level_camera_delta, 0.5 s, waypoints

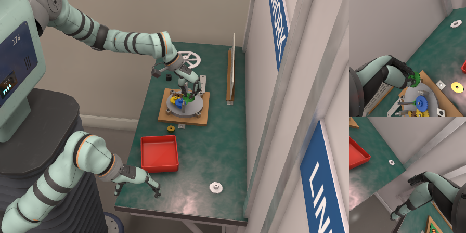R -90 765 512, 0 100 0, 100 0 3, 81, tips 13 -10 103, 18 89 104, 3 90 105. L 53 797 924, 0 100 1, -98 0 18, 5, tips 13 -30 104, 21 -46 106, 5 -49 105. Base. Camera 928, 0 70 72, 100 -1 0

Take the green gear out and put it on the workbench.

R499500500500500500500t500500500i500500500 L505585435499495500495t501488497i498507497m500505498 B500500500
